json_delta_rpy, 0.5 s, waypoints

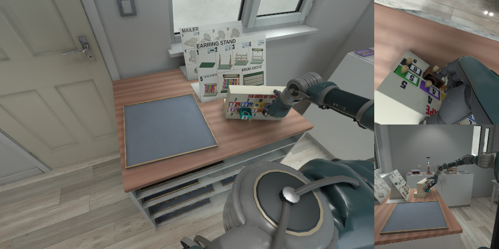R 167 -739 940, 55 -71 -45, -27 36 -90, 58, tips 14 -6 124, 16 92 127, 6 44 74, -10 41 66, -21 39 59. Base. Head -50 48. Camera 99 -64 1421, 43 -51 -74, -77 -64 0

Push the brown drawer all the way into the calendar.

{"arm": {"position": {"x": 0.0, "y": 0.0, "z": 12.0}, "rotation": {"roll": 3.4, "pitch": 2.7, "yaw": 0.1}, "grip": 0.35, "thumb": {"thumb_x": 0.7, "thumb_y": 19.4, "thumb_z": 2.3}, "index": {"index_x": -0.7, "index_y": 5.2, "index_z": -1.0}, "middle": {"middle_x": 0.2, "middle_y": 0.2, "middle_z": -0.5}, "ring": {"ring_x": -0.1, "ring_y": -0.8, "ring_z": 0.1}, "little": {"little_x": -0.1, "little_y": -0.1, "little_z": -0.2}}, "base": {"forward": 0.2, "left": -0.2, "turn_left": 0.1}}
